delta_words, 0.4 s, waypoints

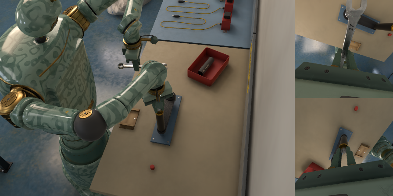R -52 918 664, 1 100 0, -94 1 -34, 16. L -136 867 853, 0 100 0, -16 0 -99, 17. Base. Camera 1955, -8 78 61, 99 11 0

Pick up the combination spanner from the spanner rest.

R right 0 cw 52 close 16 L up 1 tipaway 0 close 17
